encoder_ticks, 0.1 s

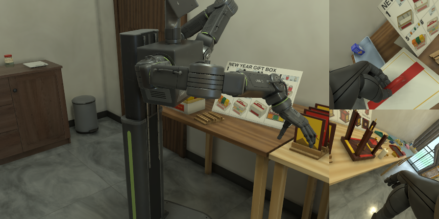R joints 101 34 -108 107 57 -67 83, 555 -90 925, 0 0 -100, 100 0 0, 81, tips 13 -10 103, 18 89 104, 3 90 105, -11 90 102, -24 88 86. L joints 161 45 38 132 77 66 52, -109 447 980, -12 -32 -94, -33 -88 34, 8, tips 13 -29 105, 20 -49 106, 5 -49 105, -9 -36 47, -18 -35 43. Torso joints 669. Base. Camera 634 -1106 1386, -46 82 -35, 87 49 -2
3194,2440,818,3266,2698,1283,2994,81,13,-10,103,18,89,104,3,90,105,-11,90,102,-24,88,86,3877,2556,2482,3550,2927,2796,2637,8,13,-29,105,20,-49,106,5,-49,105,-9,-36,47,-18,-35,43,669,0,0,2048

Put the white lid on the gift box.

3194,2440,818,3266,2698,1283,2994,81,13,-10,103,18,89,104,3,90,105,-11,90,102,-24,88,86,3875,2556,2482,3548,2924,2797,2640,0,14,-39,101,19,-43,104,5,-44,103,-9,-36,47,-18,-34,44,669,0,0,2048
